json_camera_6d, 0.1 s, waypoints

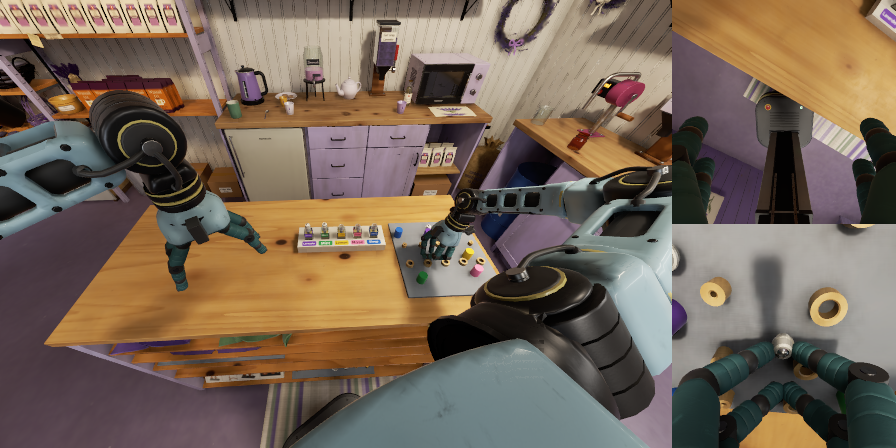R 306 97 733, -24 70 67, 21 71 -67, 11, tips 19 -14 130, 19 13 131, -19 5 131, -19 -7 131. L -200 58 390, 0 68 73, 84 -40 37, 112, tips 19 66 131, 19 -66 131, -19 -66 131, -19 66 131. Head -33 47. Camera 637, 0 -68 -73
{"right": {"position": [0.306, 0.097, 0.733], "rotation": [0.948, 0.021, 0.318, 0.210, 0.711, -0.672], "gripper": 0.011, "thumb": [0.019, -0.014, 0.130], "index": [0.019, 0.013, 0.131], "middle": [-0.019, 0.005, 0.131], "ring": [-0.019, -0.007, 0.131]}, "left": {"position": [-0.200, 0.058, 0.390], "rotation": [-0.544, -0.614, 0.572, 0.839, -0.395, 0.374], "gripper": 0.112, "thumb": [0.019, 0.066, 0.131], "index": [0.019, -0.066, 0.131], "middle": [-0.019, -0.066, 0.131], "ring": [-0.019, 0.066, 0.131]}, "head": [-0.575, 0.821]}

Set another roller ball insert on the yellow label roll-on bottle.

{"right": {"position": [0.276, 0.063, 0.711], "rotation": [0.947, 0.011, 0.322, 0.219, 0.713, -0.666], "gripper": 0.000, "thumb": [0.019, -0.010, 0.129], "index": [0.019, 0.006, 0.128], "middle": [-0.019, -0.004, 0.127], "ring": [-0.019, 0.000, 0.128]}, "left": {"position": [-0.200, 0.057, 0.390], "rotation": [-0.550, -0.611, 0.569, 0.835, -0.399, 0.378], "gripper": 0.112, "thumb": [0.019, 0.066, 0.131], "index": [0.019, -0.066, 0.131], "middle": [-0.019, -0.066, 0.131], "ring": [-0.019, 0.066, 0.131]}, "head": [-0.562, 0.823]}
